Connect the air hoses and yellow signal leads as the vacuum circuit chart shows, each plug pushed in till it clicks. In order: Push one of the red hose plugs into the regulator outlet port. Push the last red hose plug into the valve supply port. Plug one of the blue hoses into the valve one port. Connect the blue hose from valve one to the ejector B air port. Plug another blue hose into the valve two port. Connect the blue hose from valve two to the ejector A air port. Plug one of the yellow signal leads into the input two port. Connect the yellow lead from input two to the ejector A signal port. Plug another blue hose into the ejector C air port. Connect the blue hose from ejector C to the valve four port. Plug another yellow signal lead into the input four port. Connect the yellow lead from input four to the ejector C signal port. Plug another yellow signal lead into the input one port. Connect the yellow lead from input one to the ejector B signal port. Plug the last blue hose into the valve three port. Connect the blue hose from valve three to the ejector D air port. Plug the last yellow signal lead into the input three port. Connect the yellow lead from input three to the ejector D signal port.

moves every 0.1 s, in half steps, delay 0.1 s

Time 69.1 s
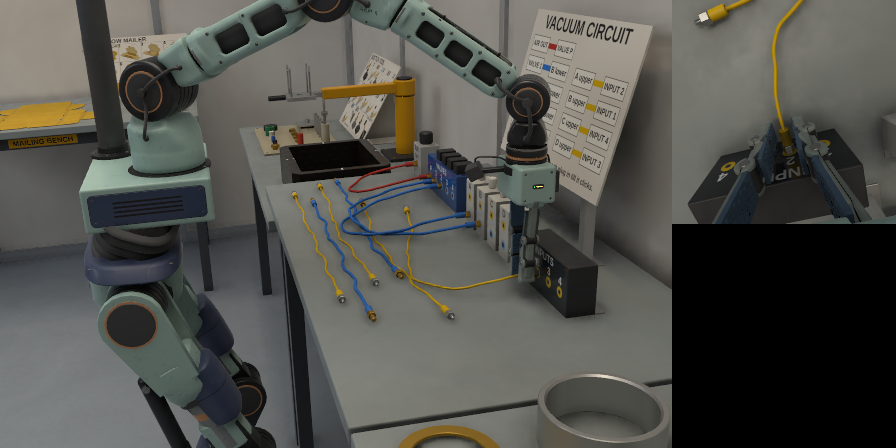C520 R570626544500600499481501598023e495515564

R476432524500492500500
R457428556500480500500
R446440587500466500500
R444458605500458502500
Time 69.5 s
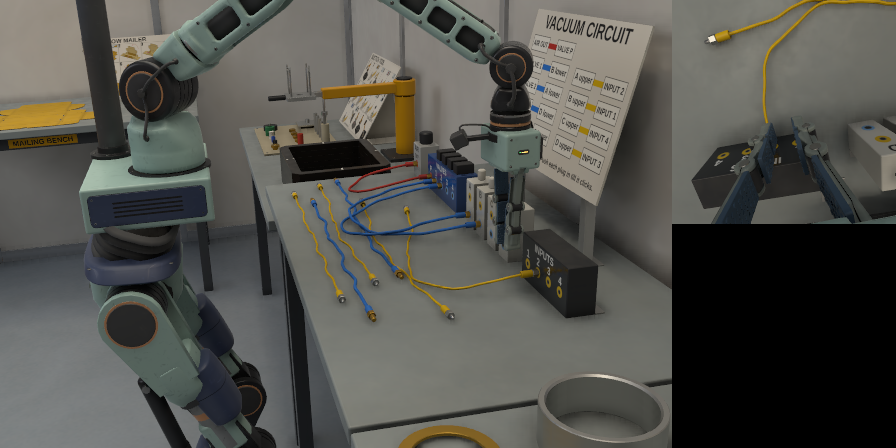C520 R562612555502600499467501594023e486498570

R449478612500456502527
R454488619502452502500
R455494621502452502500
R457498620500454502500
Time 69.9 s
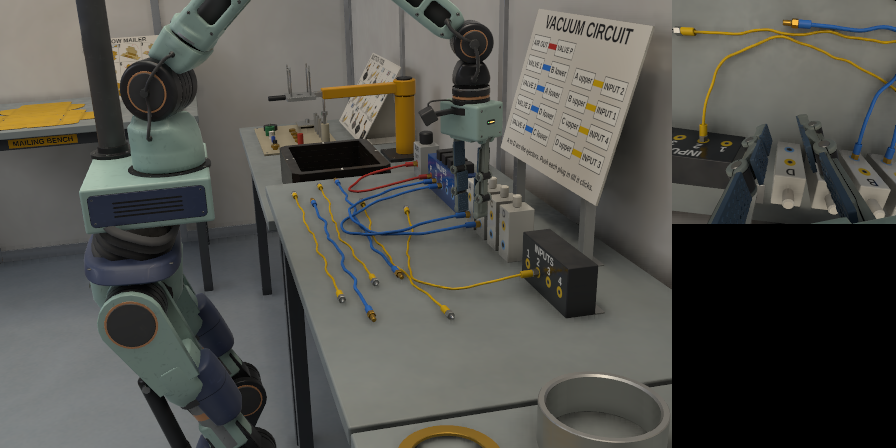C520 R551609580501600499437501577048e479488579

R459500624500452502500
R461502622502454500500
R463506621502454500500
R466508619502454502500
